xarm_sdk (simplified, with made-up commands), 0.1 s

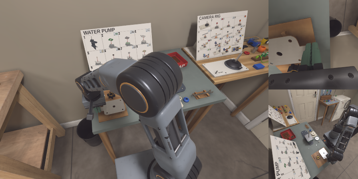R 408 237 38, 0 0 -100, -2 100 0, 1. Base. Head -14 49. Camera 16 148 590, 64 -16 -75, -25 -97 0
arm.set_servo_cartesian([408.4, 237.4, 38.2, 179.9, -0.3, -179.1])
arm.set_gripper_position(12)
base.move(0.0, 0.0, 0.0)
head.move(-14.3, 48.6)

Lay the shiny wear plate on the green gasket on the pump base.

arm.set_servo_cartesian([413.0, 225.2, 70.7, 180.0, -0.2, -179.1])
arm.set_gripper_position(3)
